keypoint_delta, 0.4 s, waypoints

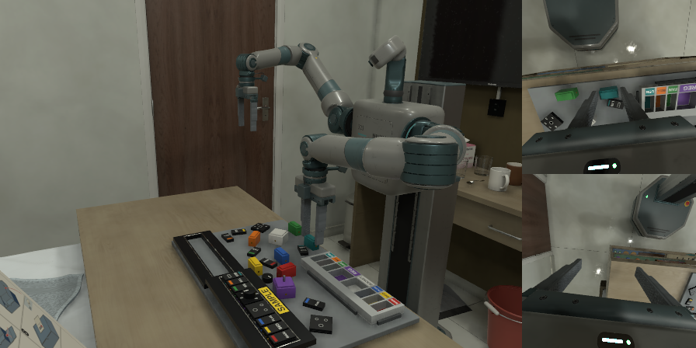R -57 290 1709, 0 100 0, 40 0 -92, 128. L 149 495 1058, 0 100 1, 48 0 -88, 55. Base. Camera 545, 0 28 96, 100 -1 0

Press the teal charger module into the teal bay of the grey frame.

R500500500500500500500500500 L501501500486499521509499479 B500500500
